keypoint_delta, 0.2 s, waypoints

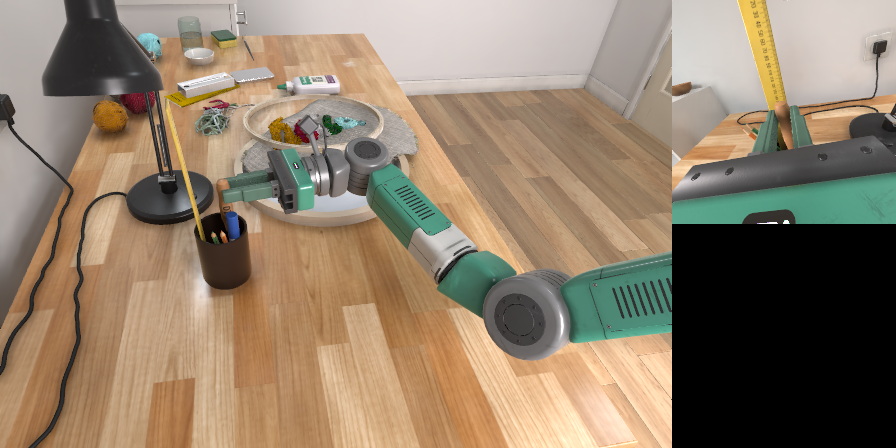R -148 425 587, -94 1 -33, -33 -2 94, 19. Camera 585, 2 64 77, 100 -4 0

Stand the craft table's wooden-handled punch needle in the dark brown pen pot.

R500528501495500518507500483
